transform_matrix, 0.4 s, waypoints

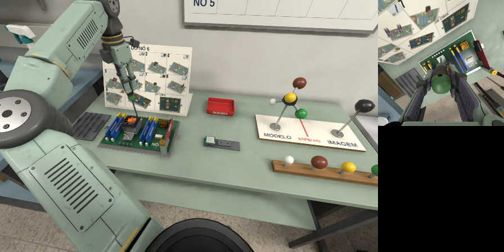R 726 319 203, 0 0 -100, -53 -85 0, 32. Base. Head 9 46. Camera 236 12 529, 69 10 -72, 15 -99 0
matrix: 0.850 -0.526 0.000 0.726 -0.526 -0.850 -0.001 0.319 0.001 0.001 -1.000 0.203; gripper: 0.032
base: 0.000 0.000 0.000
head: 0.151 0.800

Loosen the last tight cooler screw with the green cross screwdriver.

matrix: 0.048 -0.999 -0.001 0.727 -0.999 -0.048 0.000 0.321 0.000 0.001 -1.000 0.202; gripper: 0.023
head: 0.145 0.798
